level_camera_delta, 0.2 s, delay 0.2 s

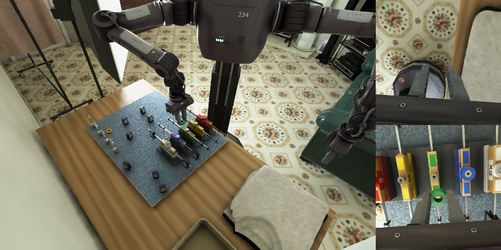R -26 651 643, 13 98 -13, -72 0 -69, 23. L 521 616 419, 0 100 0, -72 0 -70, 28. Base. Camera 1542, 0 73 69, 100 0 0

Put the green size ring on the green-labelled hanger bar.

R522514485499499498477 L500500500 B500500500
